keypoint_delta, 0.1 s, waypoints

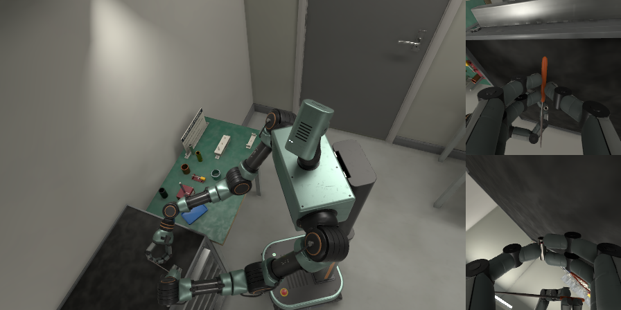R -488 1320 395, -34 48 -81, 70 71 13, 2, tips 0 -11 130, 12 8 131, -12 9 131. L -400 1289 335, -23 86 46, -57 26 -78, 1, tips 0 9 145, 12 -9 146, -12 -9 146. Base. Camera 1533, -10 81 57, 99 12 0

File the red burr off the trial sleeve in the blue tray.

R495485502503503501497497500t500507496i500493496m500496498 L500489504496487520485484514t500491496i500505498m500506497 B500500500
